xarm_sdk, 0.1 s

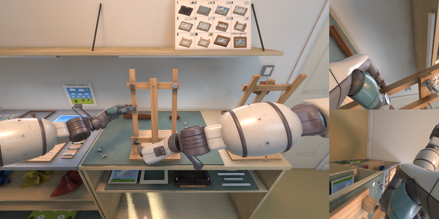R 638 68 995, 76 30 -57, -43 90 -10, 0, tips 30 54 100, 26 59 153, 8 54 93. L 792 159 1121, 6 -98 20, -96 0 27, 1, tips 21 -44 153, 24 -74 155, 9 -56 79. Base. Head 0 30. Camera 216 0 1444, 87 0 -50, 0 -100 0
right.set_servo_cartesian([638.1, 68.2, 995.3, -170.6, 54.5, -147.0])
right.set_gripper_position(0)
right.move_thumb(30.0, 53.8, 100.0)
right.move_index(26.0, 59.3, 153.4)
right.move_middle(8.3, 54.4, 93.2)
left.set_servo_cartesian([792.1, 159.2, 1120.7, 53.2, -70.4, 38.8])
left.set_gripper_position(4)
left.move_thumb(21.3, -43.8, 153.0)
left.move_index(23.9, -73.9, 154.9)
left.move_middle(8.8, -55.9, 79.0)
base.move(0.0, 0.0, 0.0)
head.move(0.1, 30.1)

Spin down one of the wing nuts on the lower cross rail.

right.set_servo_cartesian([648.0, 115.3, 1006.8, -167.2, 59.9, -144.6])
right.move_thumb(30.0, 54.9, 99.3)
right.move_index(25.9, 60.0, 153.4)
right.move_middle(8.2, 53.9, 93.2)
left.set_servo_cartesian([792.2, 159.3, 1120.8, 52.8, -70.5, 39.0])
left.set_gripper_position(0)
left.move_thumb(24.2, -66.6, 144.8)
left.move_index(27.9, -51.3, 146.6)
left.move_middle(8.8, -56.0, 79.1)
base.move(0.0, 0.1, 0.0)
